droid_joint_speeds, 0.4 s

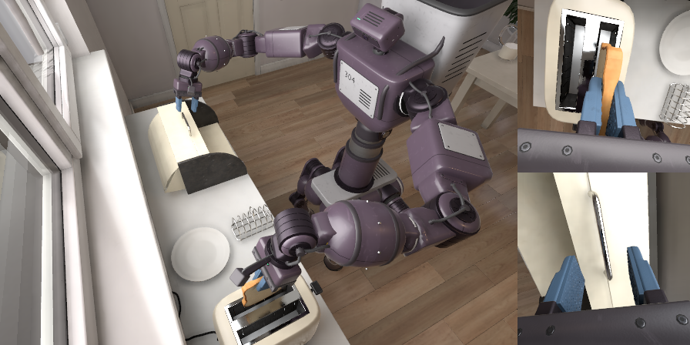R joints 62 62 -36 90 -102 80 -58, 717 -308 260, 33 24 -91, 94 -1 34, 49. L joints 70 69 -42 75 75 -82 -161, 752 445 314, 37 0 -93, 0 -100 -1, 9. Torso joints 223. Camera 853 660 951, -27 -60 -76, -90 43 -2

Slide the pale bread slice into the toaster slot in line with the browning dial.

[0.00, 0.00, 0.00, 0.00, 0.00, 0.00, 0.00, 0.48, -0.08, -0.06, -0.02, -0.02, -0.05, 0.10, 0.01, 0.90, 0.000]
